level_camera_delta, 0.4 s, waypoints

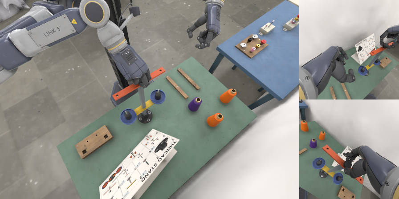R -44 450 276, 0 100 1, 72 0 -70, 24, tips 15 27 124, 23 66 125, 6 66 125, -10 43 56, -22 42 51. L 159 437 429, -57 79 -24, -38 0 93, 23, tips 17 -20 107, 17 -73 108, 6 -44 74, -10 -40 66, -21 -39 60. Base. Camera 900, -1 92 40, 100 1 0

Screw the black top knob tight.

R501501499500585501502t500498500i500502500m500502500r500500500l501499500 L501500500500500500501t500500500i500500500m500500500r500500500l500500500 B500500500
